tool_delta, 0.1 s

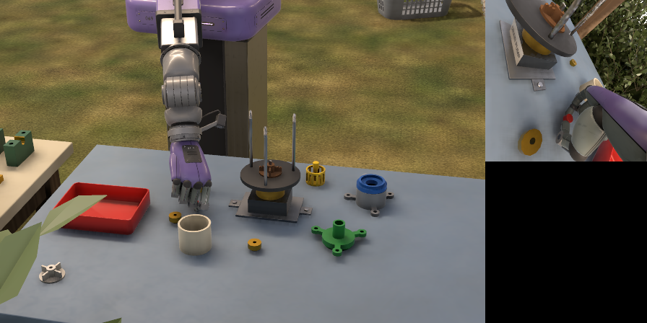R -113 762 1232, -19 98 -3, 36 5 -93, 0, tips 18 36 104, 19 60 104, 7 33 70, -8 29 64, -17 31 57. Base. Camera 1561, -1 47 88, 100 2 0

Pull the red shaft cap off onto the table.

R500500500500500500500t500499499i500501500m500500500l501500500 B500500500
